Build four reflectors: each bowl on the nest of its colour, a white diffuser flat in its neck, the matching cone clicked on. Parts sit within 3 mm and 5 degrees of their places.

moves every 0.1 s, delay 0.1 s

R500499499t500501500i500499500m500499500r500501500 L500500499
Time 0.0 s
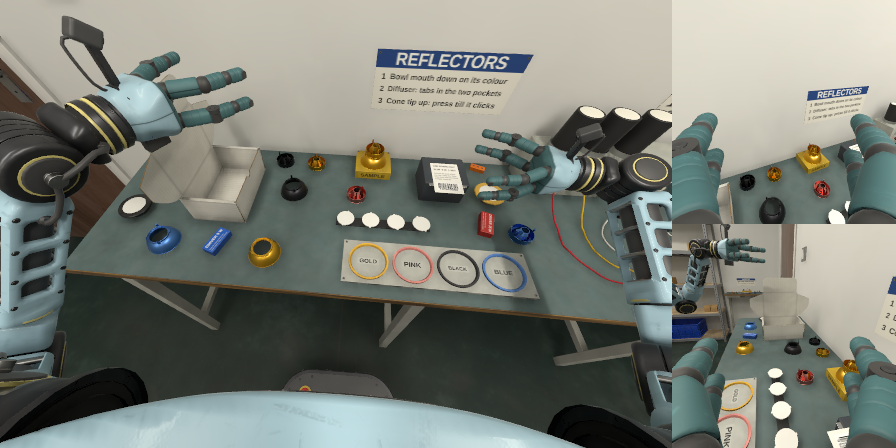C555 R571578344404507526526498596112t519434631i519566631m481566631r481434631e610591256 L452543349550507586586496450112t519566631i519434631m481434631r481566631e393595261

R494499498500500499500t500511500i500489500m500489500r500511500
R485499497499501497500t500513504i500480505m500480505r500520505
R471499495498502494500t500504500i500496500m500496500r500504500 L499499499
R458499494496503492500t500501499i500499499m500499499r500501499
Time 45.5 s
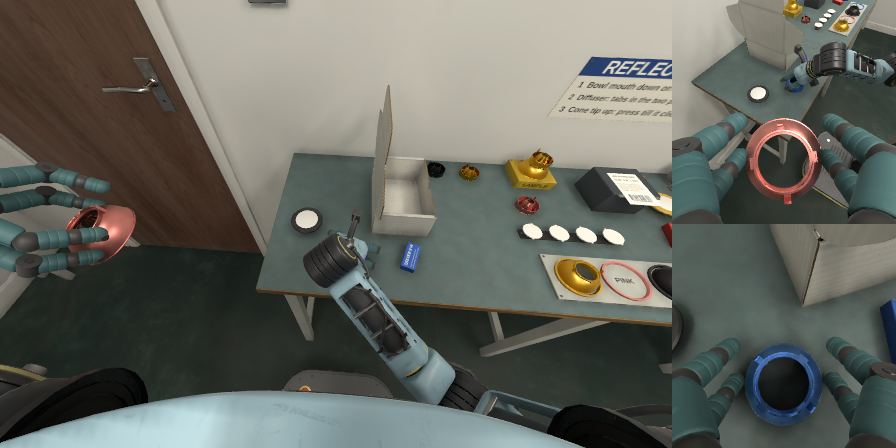C555 R511632331524579556592499461072t519455631i519544631m481546631r481454631e548616249 L426560299570562535545500411064t519540631i519460631m481458631r481542631e386589237

Rm500495500 Lr500472496
Ri500497500m500496500r500504500
Rt500504500i500492500m500491500r500510500
Rt500508499i500486499m500484499r500516499
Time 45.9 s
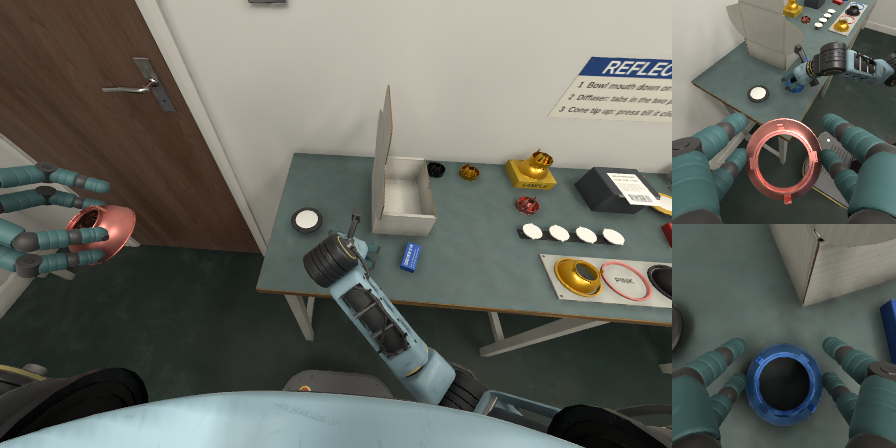C555 R511632331524579556592499461064t519460631i519540631m481544631r481457631e548616249 L426560299570562535545500411064t519540631i519460631m481458631r481542631e386589237

Rt500509499i500485498m500482499r500518499 Lm500529495r500471495
Rt500497500i500505500m500497500r500502500
Rm500497500r500502500
Rm500496500r500503500
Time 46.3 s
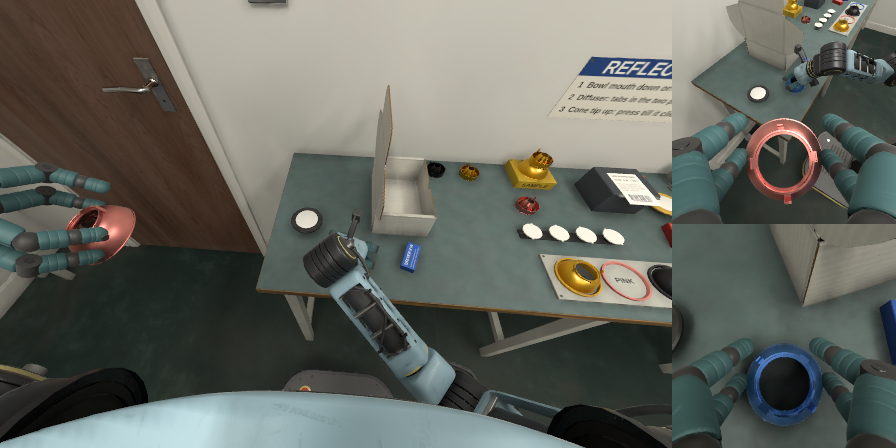C555 R511632331524579556592499461057t519462631i519536631m481544631r481457631e548616249 L426560299570562535545500411064t519540631i519460631m481458631r481542631e386589237

Rt500497500m500495500 Lm500530495r500470495
R501498499m500494500r500505500
R500490498
R499481494501499500500m500493500r500506500
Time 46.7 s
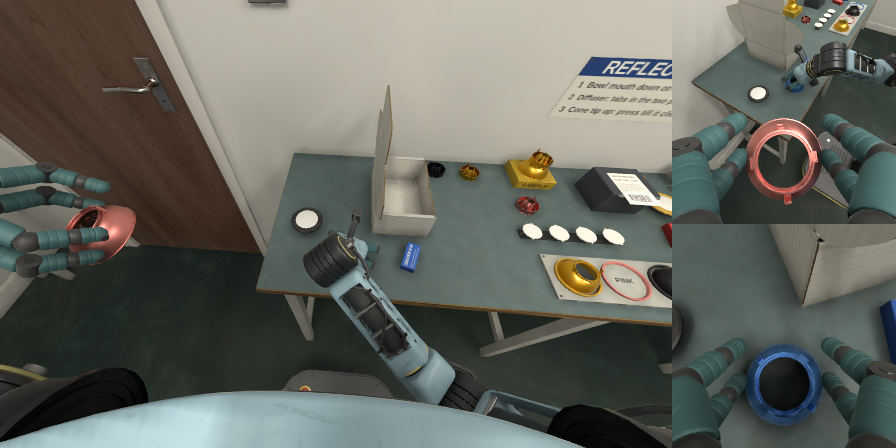C555 R511632331524579556592499461064t519460631i519540631m481543631r481457631e548616249 L426560299570562535545500411064t519540631i519460631m481458631r481542631e386589237

R494475480501496500500
R492474465500493500500m500492499r500507500e496502481 Lm500531495r500469495
R501477455498492501500e496504463
R518482456497493501500m500492499r500508500e495503449
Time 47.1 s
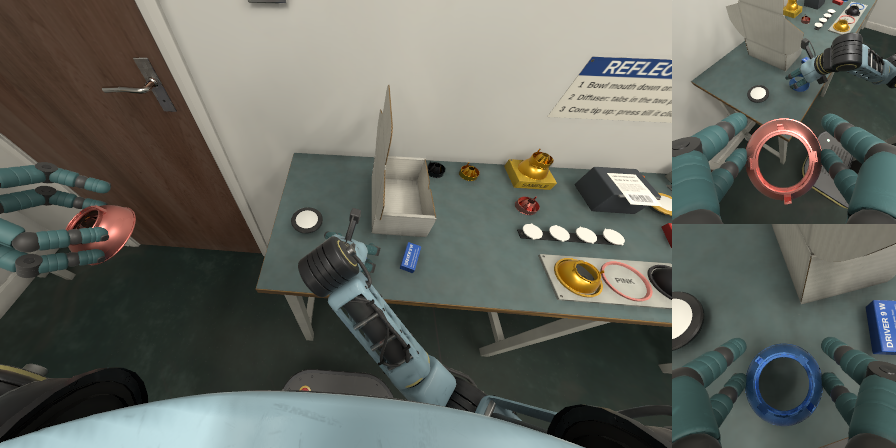C555 R509624323521579558594500466065t519460631i519540631m481543631r481457631e547616247 L426560299570562535545499411064t519540631i519460631m481458631r481542631e386589237

R540489473496495501500m500492500e502502454 Lr500469494
R556494492496496501500m500491500r500509500 Lm500531494
R564496509496497501500r500510500 Lr500468494
R566497517496496500500m500490500 Lm500532494
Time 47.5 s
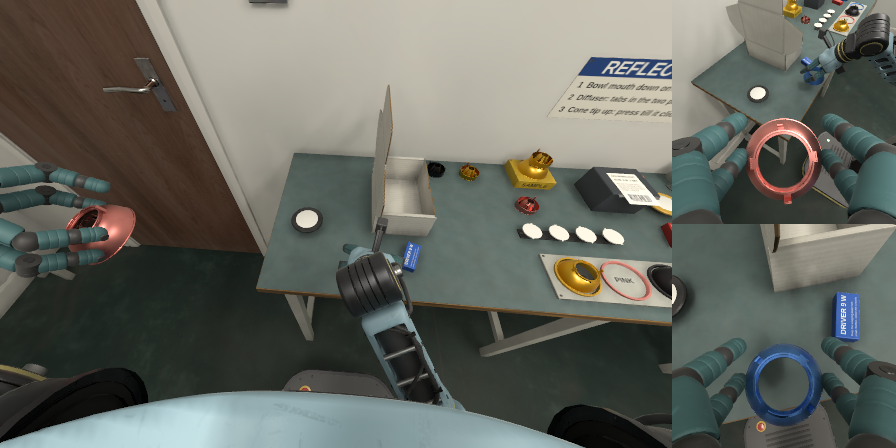C554 R525620316515582555596501473065t519460631i519540631m481542631r481457631e550617232 L426560299570562535545500411064t519540631i519460631m481458631r481542631e386589237

R565496521497495500500r500511500
R565495522497494500500e522502515
R565493521497494500500m500489500r500511499e523502519
R565492521497493500500r500512499e524501522 Lr500467494
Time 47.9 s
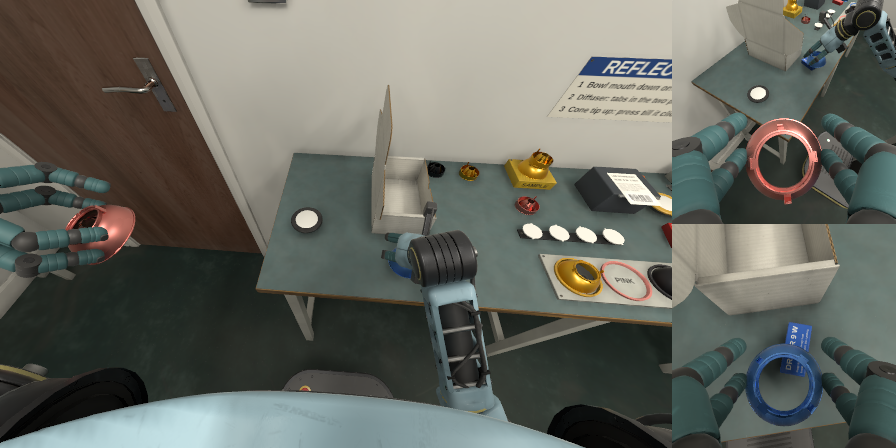C554 R546618323510585552598501480065t519460631i519540631m481543631r481457631e557618236 L426560299570562535545500411064t519540631i519460631m481458631r481542631e386589237

R564490519498492500500m500488500e527499524 Lm500533494
R564487518498490500500e534497525
R564484515499488499500m500487500r500512499e537494525
R565480512499487499500e537492525 Lm500533493r500467493
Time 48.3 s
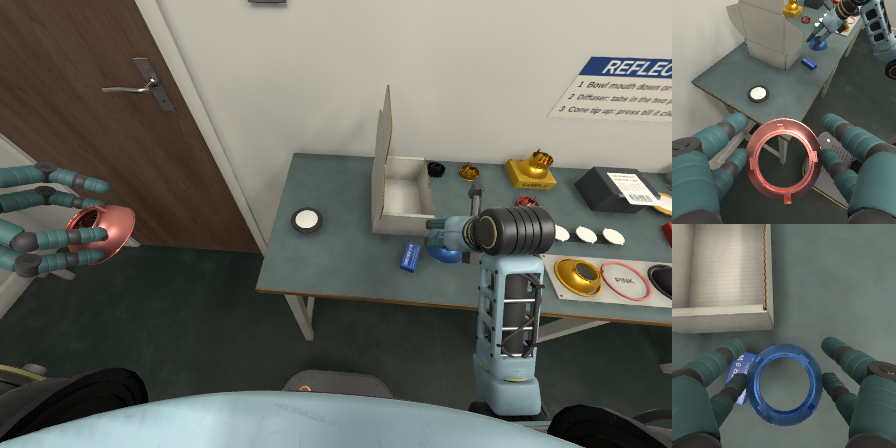C555 R565615329505586551599501490065t519460631i519540631m481543631r481458631e564617242 L425560299570562535545500411064t519540631i519460631m481458631r481542631e386589237

R565479510500485499500m500486500r500513499
R564478510502484500500 Lr500466493
R564482512505482500500m500485499e541485514 Lm500534493
R563487515507482500500r500514499e551480502
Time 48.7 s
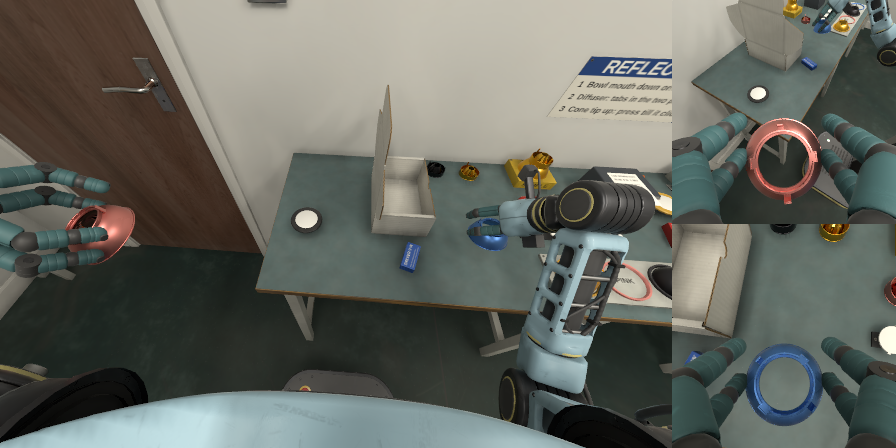C555 R590608334494586551599501511065t519460631i519541631m481543631r481458631e579613252 L425560299570562535545500411064t519540631i519460631m481458631r481542631e386589237

R559495518509484501500e549480494
R552502521511487502500m500484499e535484496
R539507519510490502500r500515499
R526508516508494501500
